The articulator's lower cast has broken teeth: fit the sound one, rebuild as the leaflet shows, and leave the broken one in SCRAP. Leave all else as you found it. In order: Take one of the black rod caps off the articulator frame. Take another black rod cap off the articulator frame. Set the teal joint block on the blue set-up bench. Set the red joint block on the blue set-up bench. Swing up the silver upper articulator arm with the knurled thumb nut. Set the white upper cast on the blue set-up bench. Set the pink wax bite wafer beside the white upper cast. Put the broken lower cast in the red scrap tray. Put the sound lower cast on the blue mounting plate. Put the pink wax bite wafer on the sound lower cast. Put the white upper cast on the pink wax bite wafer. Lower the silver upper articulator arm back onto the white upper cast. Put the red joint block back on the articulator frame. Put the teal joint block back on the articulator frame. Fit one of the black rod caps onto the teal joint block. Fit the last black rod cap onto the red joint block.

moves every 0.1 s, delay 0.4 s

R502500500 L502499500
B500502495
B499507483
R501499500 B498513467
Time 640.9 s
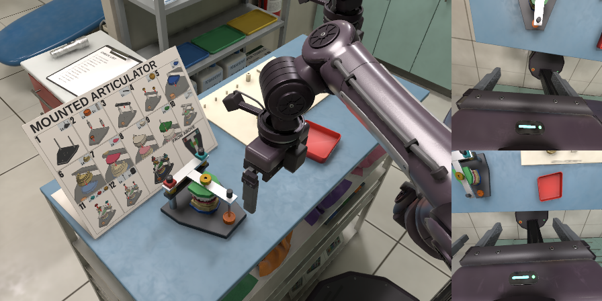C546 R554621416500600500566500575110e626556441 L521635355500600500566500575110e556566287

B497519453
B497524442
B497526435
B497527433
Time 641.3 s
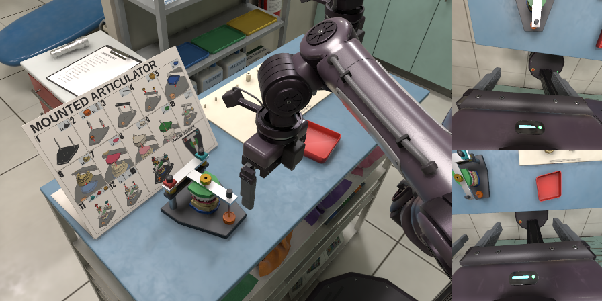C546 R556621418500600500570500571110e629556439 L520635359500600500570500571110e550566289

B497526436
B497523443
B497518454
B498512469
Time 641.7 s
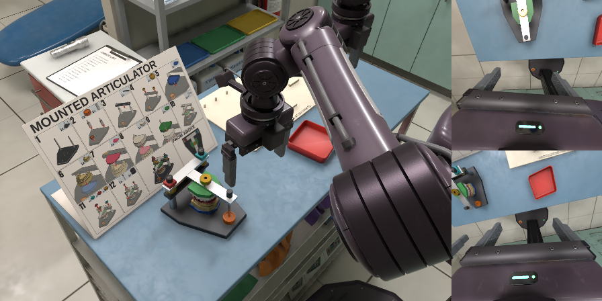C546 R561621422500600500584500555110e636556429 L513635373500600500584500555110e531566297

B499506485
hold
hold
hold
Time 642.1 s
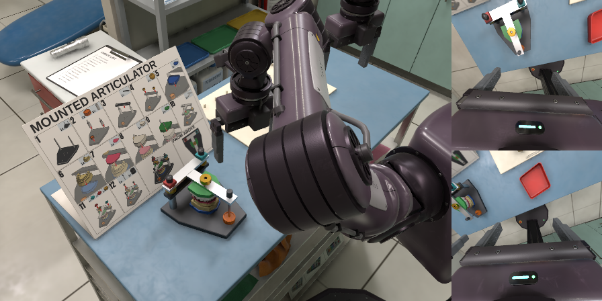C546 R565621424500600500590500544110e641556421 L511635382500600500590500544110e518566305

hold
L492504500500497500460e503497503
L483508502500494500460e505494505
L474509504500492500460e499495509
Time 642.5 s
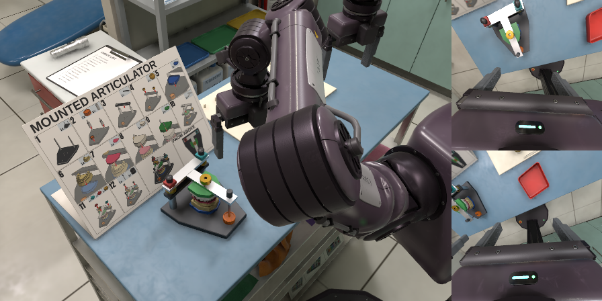C546 R565621425500600500590500544110e642556420 L512635382500600500590500544110e517566306

L466509505500489501500e492498513
L459510506500487501460e488500516
L456511506500486500460e487501519
L456512506500486500469e486502520
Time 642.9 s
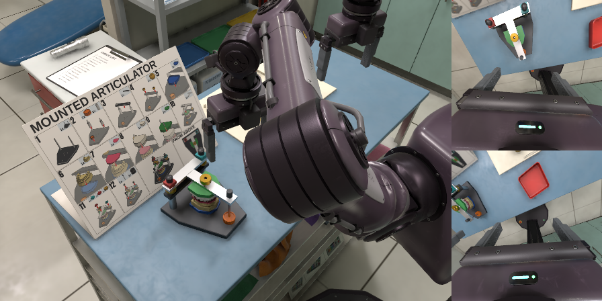C546 R565621424500600500590500544110e641556420 L504638383501600500586500551100e518564308

L458515506500487501500e485504521
L464520505500489501500
L471525504500490501500
L481526503501493501500
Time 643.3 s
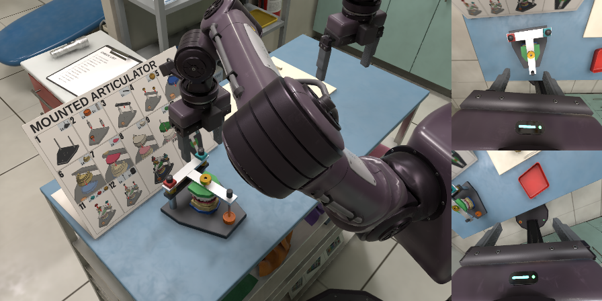C546 R565621425500600500590500544110e641556420 L485644386501600500574499567070e513564316

L491524501501497501500e484515503
L498518500
L501511499
L502505499
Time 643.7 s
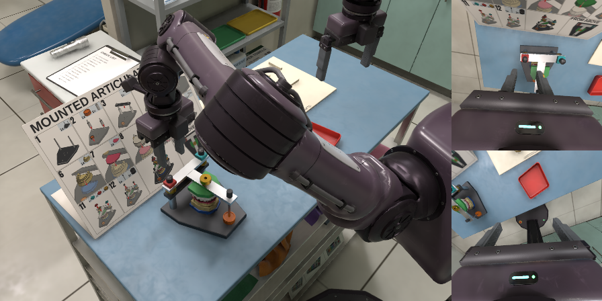C546 R565621425500600500590500544110e642556420 L471654389501600500563500578040e506569322

L502501500500499500500
hold
L501499499
L501500499
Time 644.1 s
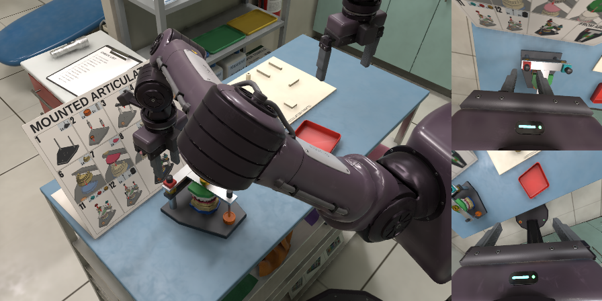C546 R565621424500600500590500544110e642556420 L470660389500600500563500578040e503572322

L502504499
L502509500500499501500
L501514500
L501516500
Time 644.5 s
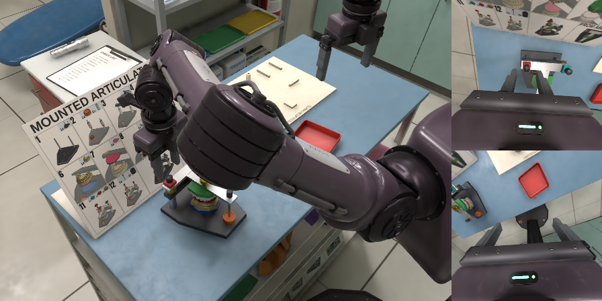C546 R565621425500600500590500544110e642556420 L470660389500600500562500578040e502572322

L502514499
L502510499
L502505499
hold
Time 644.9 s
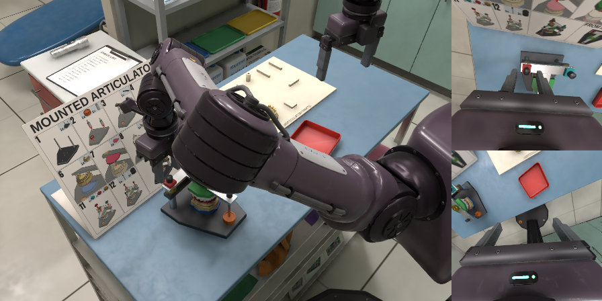C546 R565621425500600500590500544110e642556420 L470666389500600500561500579040e500575322

L501499500
hold
hold
L502499499
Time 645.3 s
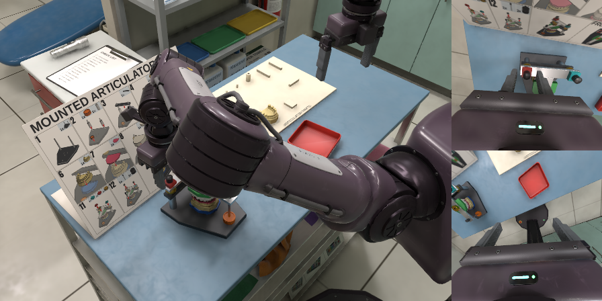C546 R565621425500600500590500544110e642556420 L470670389500600500561500579040e499576322

L502499499500500500460
hold
hold
hold
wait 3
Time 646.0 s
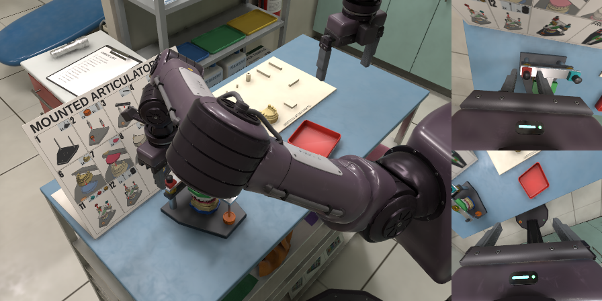C546 R565621425500600500590500544110e642556420 L470670389500600500561500579040e499576322

hold
L501498499
L501491499
L502482499
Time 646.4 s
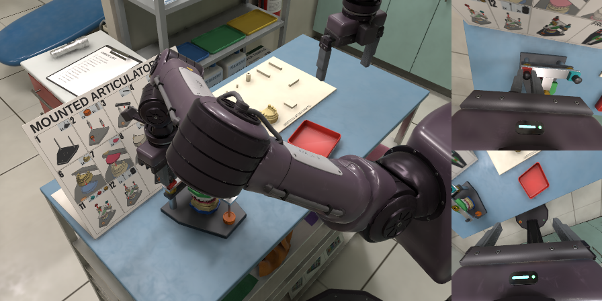C546 R565621425500600500590500544110e642556420 L470670389500600500561500579015e499576323

L503478496
L503483491
L504495482
L506508472
L507521466e502511475
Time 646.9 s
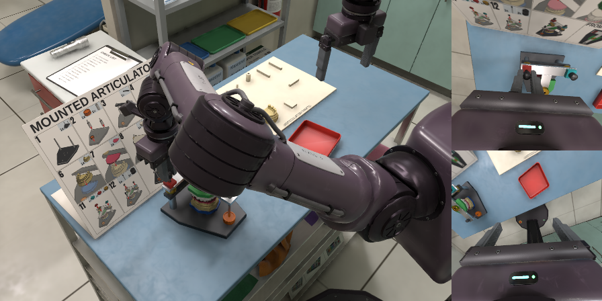C546 R565621425500600500590500544110e642556420 L470664388500600500561500579015e501574321

L508529464499501500500
L509535467
L508538470
L506540476
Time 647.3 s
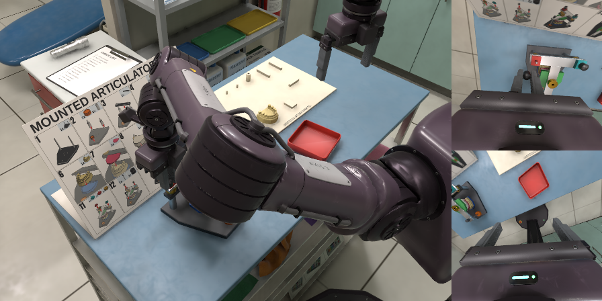C546 R565621425500600500590500544110e641556420 L472667377500600500561500579015e503577311

L504539482
L503534489
L502527494
L502519497
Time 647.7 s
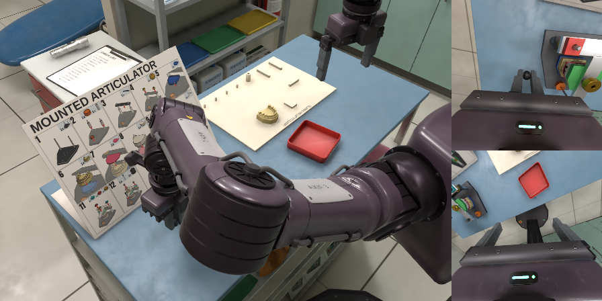C546 R565621425500600500590500544110e642556420 L474684364500600500562500578015e503583303

L502511499
L502504499
hold
L501499500
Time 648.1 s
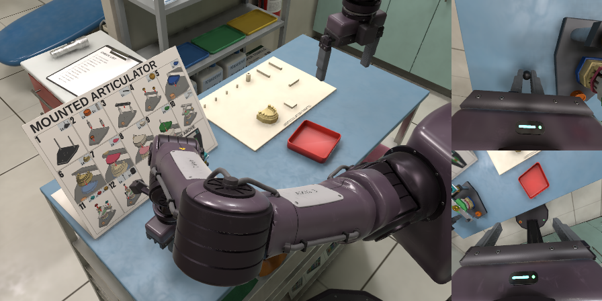C546 R565621425500600500590500544110e642556420 L475697361500600499562500578015e500587303

hold
L501499500500500500525
hold
hold
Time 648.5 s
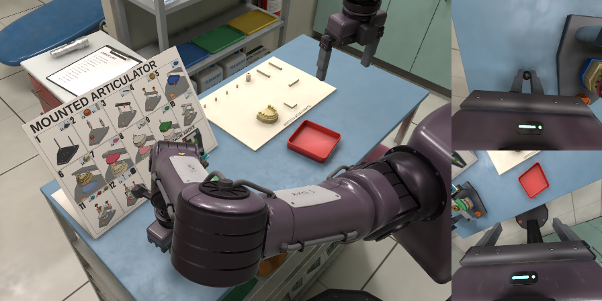C546 R565621425500600500590500544110e642556420 L475698361500600499562501578015e499588303

hold
hold
hold
L501498499
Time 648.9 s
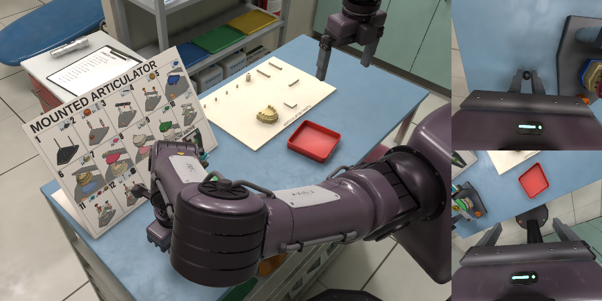C546 R565621425500600500590500544110e642556420 L475698361500600499562501578033e499588303

L501488499501500500500
L502477500e509487498
L502465504e511484499
L504457510e510486500
L506454519e505489504
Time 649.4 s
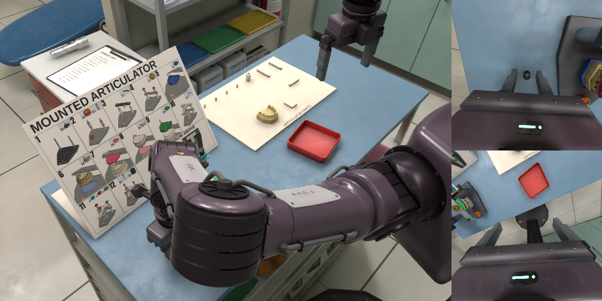C546 R565621425500600500590500544110e642556420 L475697361500600500562500578040e500587303

L507456526e499492511
L508462533e494492519
L510468539e492490527
L511472543e493487534
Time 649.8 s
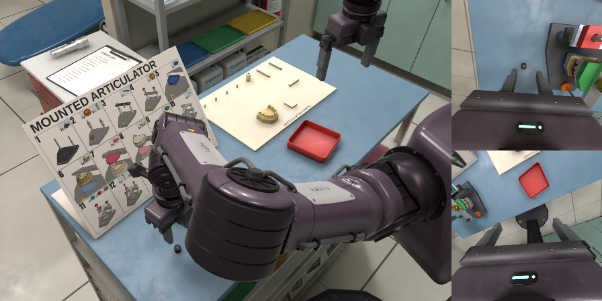C546 R565621424500600500590500544110e642556420 L476679366500600500562500578040e505580302

L512477545e495486538
L512483547e497486542
L512488548e499487544
L512495544e498494541
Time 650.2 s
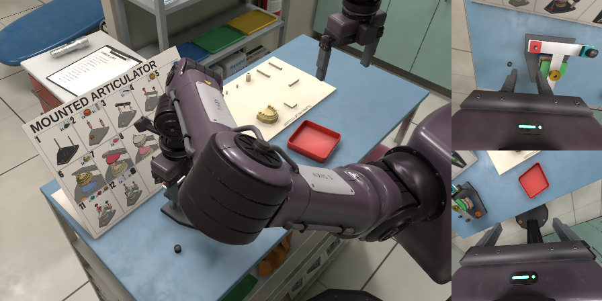C546 R565621425500600500590500544110e641556420 L480664383500600500562500578040e503575313

L510503537501499500500e493504534
L507513524e490510524
L504520512e488514514
L502520504e487516507
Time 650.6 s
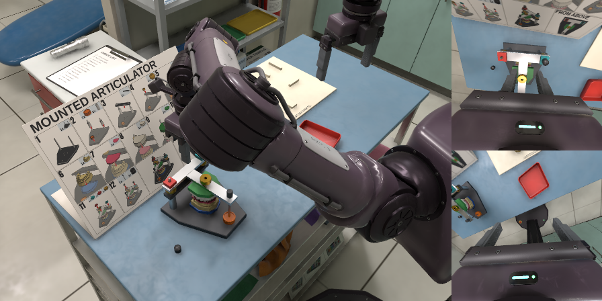C546 R565621425500600500590500544110e641556420 L486659405500600499562500578040e503570332

L501516500e491512504
L501509499e496506503
hold
hold
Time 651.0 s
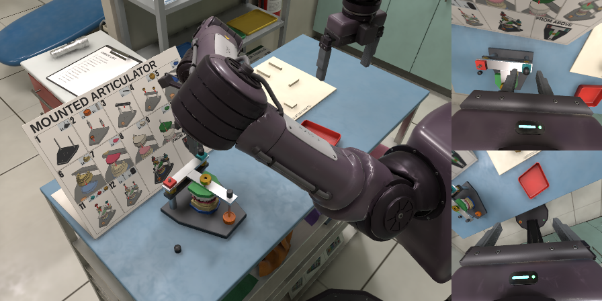C546 R565621425500600500590500544110e641556420 L487667411500600500561500579040e498575339

L502499499
L501500499
hold
hold
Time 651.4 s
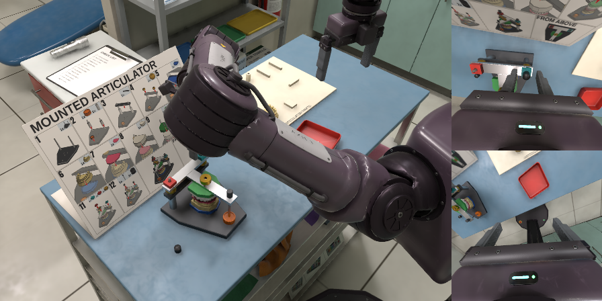C546 R565621425500600500590500544110e642556420 L487669411500600500561500579040e497577339

hold
L503498499
hold
hold
L502499499
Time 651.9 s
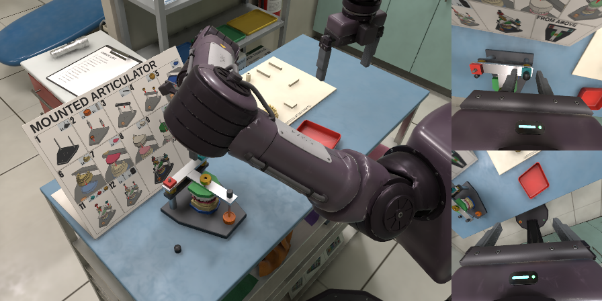C546 R565621425500600500590500544110e642556420 L487670411500600500561500579040e497577339

hold
hold
L501499500500500500460
hold
hold
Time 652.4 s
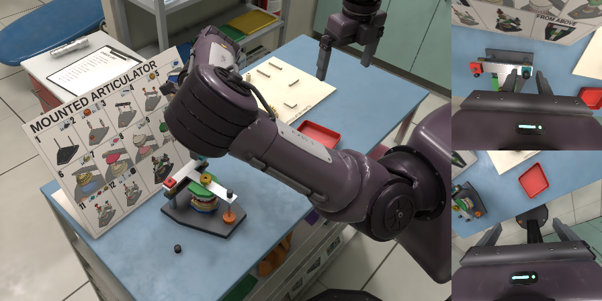C546 R565621425500600500590500544110e642556420 L487669410500600500561500579040e497577338

L502499499
hold
hold
hold
hold
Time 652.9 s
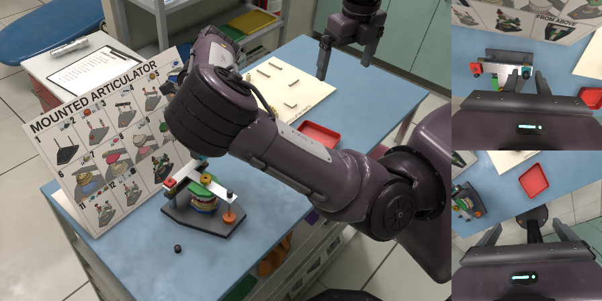C546 R565621425500600500590500544110e642556420 L487669411500600500561500579022e497577339

L502494500
L502485500
L500477497
L497474493
L489478484
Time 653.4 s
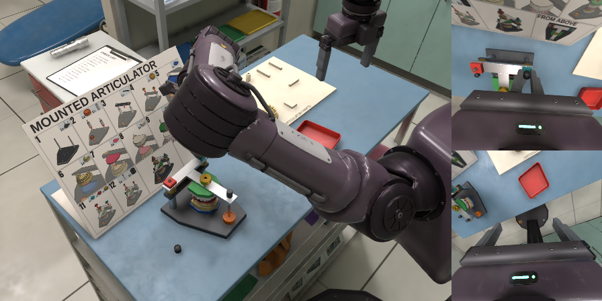C546 R565621425500600500590500544110e642556420 L487669410500600500561500579015e497577338

L480485471e505495482
L473493463499501500500e506496477
L471500459e507497477
L471508458e506498479
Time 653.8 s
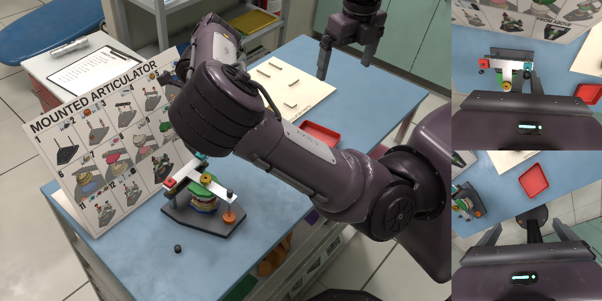C546 R565621425500600500590500544110e642556420 L486660409500600501561499579015e499574334

L472513459e502504481
L473520462e497511482
L474526464e494514485
L476531467e493515488
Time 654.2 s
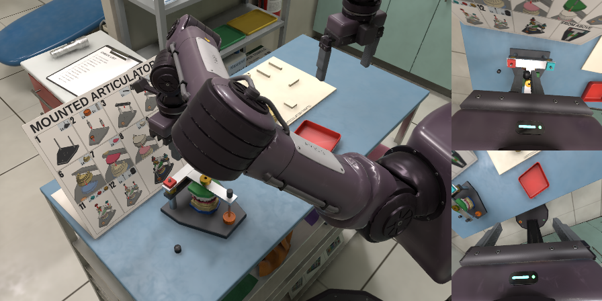C546 R565621424500600500590500544110e642556420 L473658392501600500562499578015e502573322

L480537471500501501500e492517491
L484541477e489521494
L489542483e486526495
L494540489e487525498
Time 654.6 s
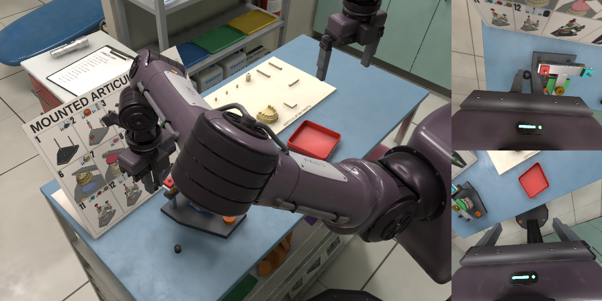C546 R565621425500600500590500544110e642556420 L460669376501600500562500578015e500579315

L498534495e490519502
L501525497
L502516499
L501508499
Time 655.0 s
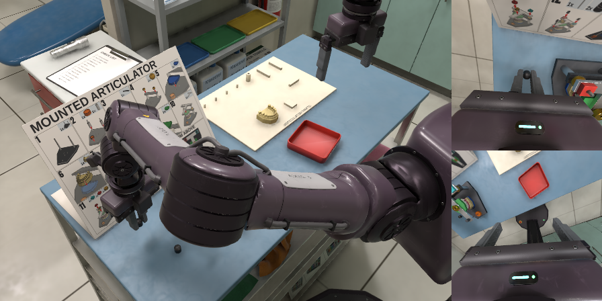C546 R565621425500600500590500544110e642556420 L453687367501600500563500578015e495589312

hold
hold
L502499500
hold
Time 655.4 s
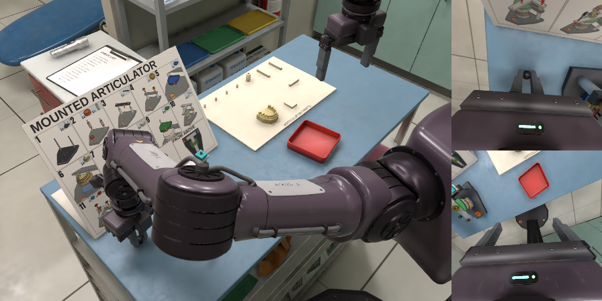C546 R565621425500600500590500544110e642556420 L453698366500600500563500578015e493593313

L502499499500500500525
hold
hold
hold
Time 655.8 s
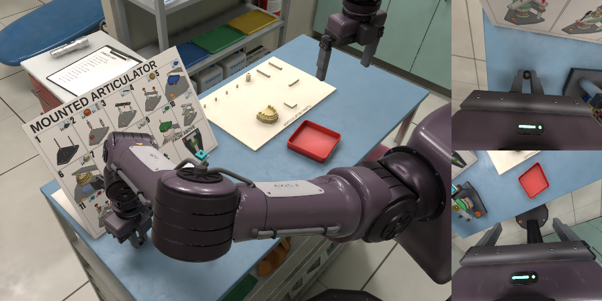C546 R565621425500600500590500544110e642556420 L453698366500600500563500578015e493593313

hold
hold
L501493500
L501483500
L503471501
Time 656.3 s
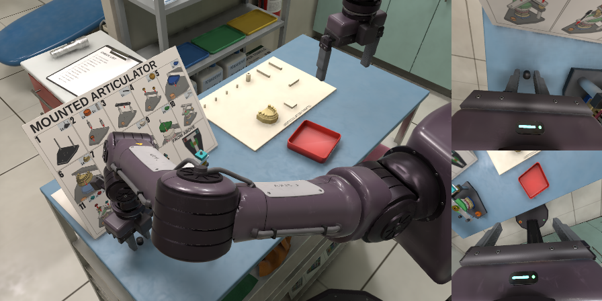C546 R565621425500600500590500544110e642556420 L453698366500600500563500578040e493593313

L505461503
L508455508
L513455514e509479506
L517458521e508480510
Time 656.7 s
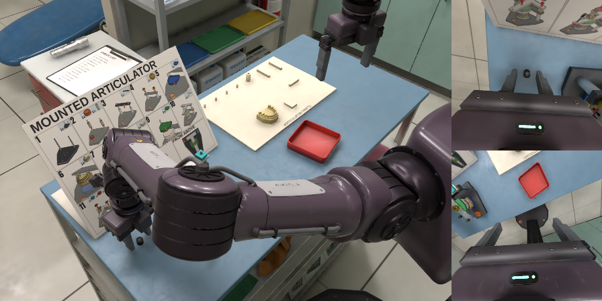C546 R565621425500600500590500544110e642556420 L453693366500600500563500578040e494590312

L522463526500499499500e509477516
L525469531e510475521
L528474535e507481523
L530481537e502489523
